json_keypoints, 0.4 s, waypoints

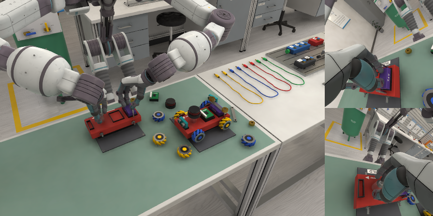R 563 -287 94, -4 3 -100, -87 48 5, 36, tips 22 30 153, 33 85 154, 9 86 154. L 569 -158 101, 1 -30 -95, 89 44 -13, 14, tips 21 -41 153, 34 -75 154, 9 -75 155. Base. Camera 1369 -455 780, -67 38 -64, 50 86 -1
{"right": {"points": [567.8, -289.9, 214.0, 587.8, -300.0, 92.8, 539.2, -273.1, 95.4], "thumb": [21.6, 29.8, 153.3], "index": [33.4, 85.4, 154.5], "middle": [8.8, 86.1, 154.0]}, "left": {"points": [567.3, -121.9, 215.1, 583.8, -151.0, 98.6, 553.5, -165.9, 103.0], "thumb": [21.4, -40.8, 152.6], "index": [33.8, -75.4, 154.4], "middle": [8.9, -75.2, 154.6]}, "base": [0.0, 0.0, 0.000]}

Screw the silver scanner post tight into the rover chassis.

{"right": {"points": [571.6, -283.6, 213.9, 592.7, -279.4, 92.6, 538.5, -292.6, 95.5], "thumb": [21.8, 29.3, 153.5], "index": [33.4, 85.6, 154.5], "middle": [9.0, 86.6, 154.1]}, "left": {"points": [570.1, -121.0, 202.6, 591.5, -146.7, 84.8, 548.0, -168.1, 91.8], "thumb": [28.2, -26.0, 155.3], "index": [33.8, -75.3, 154.4], "middle": [8.9, -75.5, 154.7]}, "base": [0.0, 0.1, 0.000]}
